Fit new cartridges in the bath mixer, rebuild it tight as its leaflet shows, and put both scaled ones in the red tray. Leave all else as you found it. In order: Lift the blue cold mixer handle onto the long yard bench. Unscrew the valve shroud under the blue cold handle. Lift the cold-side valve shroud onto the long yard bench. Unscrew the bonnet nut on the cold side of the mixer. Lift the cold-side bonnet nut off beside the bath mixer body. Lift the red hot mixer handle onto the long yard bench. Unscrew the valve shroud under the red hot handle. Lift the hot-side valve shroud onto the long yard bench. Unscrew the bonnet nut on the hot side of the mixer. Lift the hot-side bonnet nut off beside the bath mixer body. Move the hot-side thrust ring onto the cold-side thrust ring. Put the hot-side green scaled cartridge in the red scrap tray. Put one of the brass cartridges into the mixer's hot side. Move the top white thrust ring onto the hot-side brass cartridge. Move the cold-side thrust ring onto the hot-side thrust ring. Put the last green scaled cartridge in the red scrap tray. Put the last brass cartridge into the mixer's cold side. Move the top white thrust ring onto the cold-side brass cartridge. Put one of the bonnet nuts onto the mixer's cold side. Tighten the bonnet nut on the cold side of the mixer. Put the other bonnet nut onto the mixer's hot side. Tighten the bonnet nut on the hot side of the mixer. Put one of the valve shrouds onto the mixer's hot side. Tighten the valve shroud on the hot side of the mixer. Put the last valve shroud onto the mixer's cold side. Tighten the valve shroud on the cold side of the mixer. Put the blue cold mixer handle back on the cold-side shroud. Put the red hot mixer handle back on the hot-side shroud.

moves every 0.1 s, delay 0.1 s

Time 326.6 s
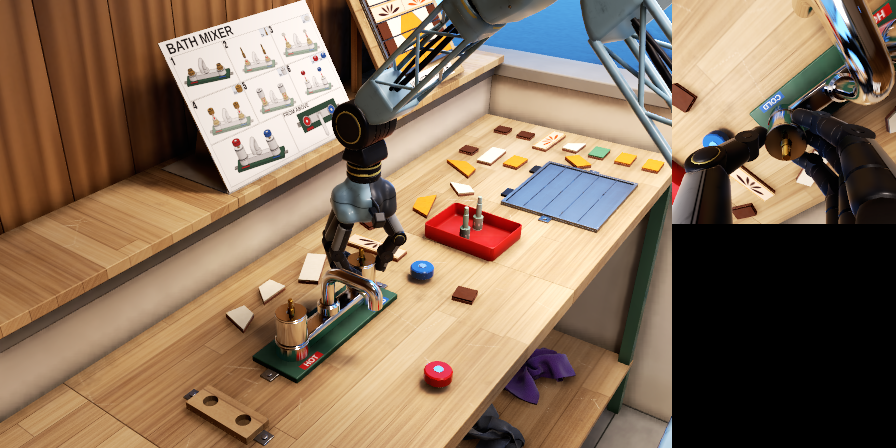C529 R516683540500600500400500491045t500468675i530519676m500536679r470520676e577537479

R498500501500552499500
R498500501500552499500
R498500502500552500500
R498500502500552500500
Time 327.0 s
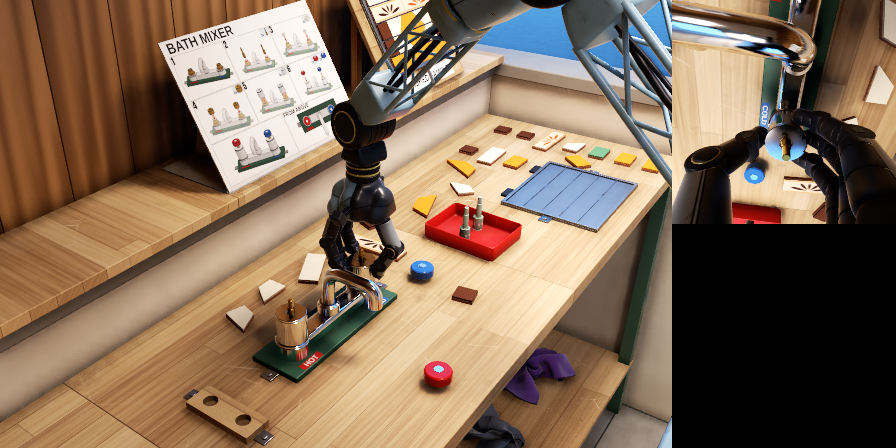C529 R515683540500600500421500561045t500467675i530518676m500536678r470520676e569536473

R499500502500553500500
R499500502500553500500
R499500503500552500500
R500500503500552499500
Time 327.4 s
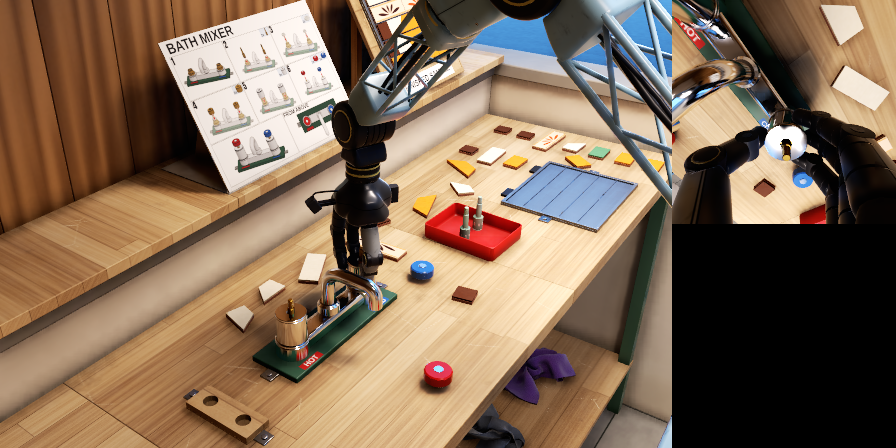C529 R515683540499600500493500600045t500468675i530518676m500536679r470520676e560538465

R500500503500553499500
R501500502500553500500
R502500502500552500500
R502500502500551500500
